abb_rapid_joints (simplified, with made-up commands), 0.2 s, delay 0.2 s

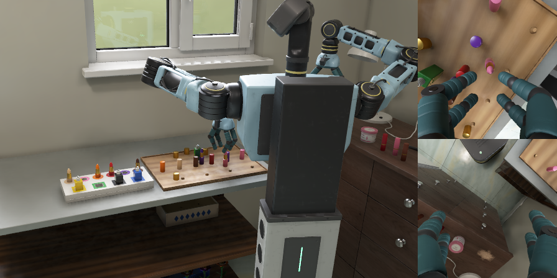R joints 120 58 -95 107 112 -105 -3, 422 -241 1121, 0 0 -100, 57 82 0, 112, tips 19 -66 131, 19 66 131, -19 66 131, -19 -66 131. L joints 102 42 -117 113 91 -70 113, 423 148 879, 0 0 -100, -72 -70 0, 28, tips 18 22 131, 19 -22 131, -19 -22 131, -19 22 131. Torso joints 684. Base. Camera -1201 407 1552, 92 -12 -36, -11 -99 3
T_ROB_R: MoveAbsJ [119.8,57.7,-94.5,107.3,111.7,-104.9,-3.1], v10, fine, tool0;
T_ROB_R: g_MoveTo 111.7;
T_ROB_R: Set_thumb [18.6,-65.9,131.2];
T_ROB_R: Set_index [18.6,65.7,131.2];
T_ROB_R: Set_middle [-18.6,65.7,131.2];
T_ROB_R: Set_ring [-18.6,-65.7,131.2];
T_ROB_L: MoveAbsJ [102.1,42.3,-116.7,112.9,90.9,-69.6,112.7], v10, fine, tool0;
T_ROB_L: g_MoveTo 28.4;
T_ROB_L: Set_thumb [18.4,22.5,131.4];
T_ROB_L: Set_index [18.6,-22.2,130.8];
T_ROB_L: Set_middle [-18.6,-21.6,131.0];
T_ROB_L: Set_ring [-18.6,22.1,131.3];
Set_torso [683.9];
Set_base [0.0,0.0,0.0];

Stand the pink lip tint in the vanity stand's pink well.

T_ROB_L: MoveAbsJ [98.1,40.8,-118.5,111.5,86.9,-66.3,114.2], v150, fine, tool0;
T_ROB_L: g_MoveTo 17.2;
T_ROB_L: Set_thumb [18.4,15.5,131.2];
T_ROB_L: Set_index [18.6,-16.7,129.8];
T_ROB_L: Set_middle [-18.6,-15.1,130.0];
T_ROB_L: Set_ring [-18.6,15.0,130.3];
Set_base [-0.1,0.1,0.0];
